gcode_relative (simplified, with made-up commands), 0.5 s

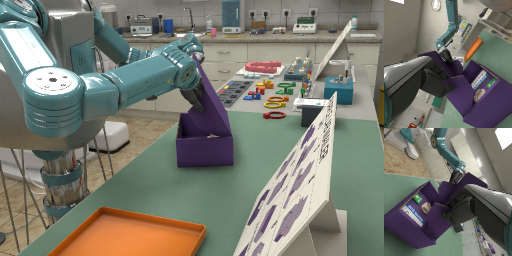R 450 -99 1010, 31 33 -89, -2 94 34, 0, tips 15 40 122, 17 53 123, 7 45 63. L 452 109 1013, 30 -52 -80, 11 85 -52, 0, tips 13 -40 122, 17 -54 123, 7 -45 63. Base. Camera 468 -1057 1300, -4 94 -34, 100 3 -5

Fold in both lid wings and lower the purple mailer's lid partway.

T1 G91 G1 X-21.8 Y-2.5 Z-28.0 A-12.4 B-13.1 C-0.7 S0.0
T2 G91 G1 X-20.4 Y4.1 Z-27.5 A3.6 B-14.4 C-4.9 S0.0
T2 M100 (thumb) -1.5 1.3 0.7
